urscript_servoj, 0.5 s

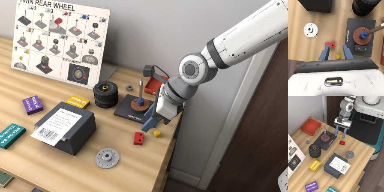R joints 14 20 120 26 14 143, 593 -107 59, 48 0 -88, -1 -100 0, 44. Torso joints 317. Camera 553 304 492, 10 -77 -63, -99 -17 4
servoj([0.2439, 0.3422, 2.0886, 0.4590, 0.2514, 2.4927])
rq_move(152)
set_torso([0.317])

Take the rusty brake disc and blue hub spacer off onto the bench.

servoj([0.3693, 0.3762, 1.9477, 0.2584, 0.3402, 2.7318])
